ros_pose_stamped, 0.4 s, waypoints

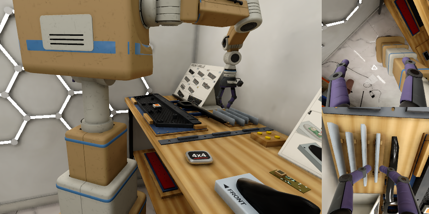R 376 -500 87, 0 0 -100, -60 80 0, 19, tips 0 -18 146, 0 17 146. L 255 256 171, 0 0 -100, 0 -100 0, 126, tips 0 75 146, 0 -74 147. Base. Camera -603 -457 328, 92 28 -27, 30 -95 3
right_pose: {position: {x: 0.3755, y: -0.5001, z: 0.0866}, orientation: {x: 0.316, y: -0.949, z: -0.001, w: 0.000}}
right_gripper: {position: 0.0185}
right_thumb: {thumb_x: 0.0000, thumb_y: -0.0180, thumb_z: 0.1461}
right_index: {index_x: 0.0000, index_y: 0.0171, index_z: 0.1464}
left_pose: {position: {x: 0.2550, y: 0.2559, z: 0.1712}, orientation: {x: -1.000, y: 0.000, z: 0.001, w: 0.000}}
left_gripper: {position: 0.1261}
left_thumb: {thumb_x: 0.0000, thumb_y: 0.0746, thumb_z: 0.1460}
left_index: {index_x: 0.0000, index_y: -0.0741, index_z: 0.1465}
base: {forward: 0.0000, left: 0.0000, turn_left: 0.000}

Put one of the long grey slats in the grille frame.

right_pose: {position: {x: 0.3703, y: -0.5532, z: 0.0846}, orientation: {x: 0.316, y: -0.949, z: -0.002, w: 0.000}}
right_gripper: {position: 0.0188}
right_thumb: {thumb_x: 0.0000, thumb_y: -0.0182, thumb_z: 0.1462}
right_index: {index_x: 0.0000, index_y: 0.0175, index_z: 0.1465}
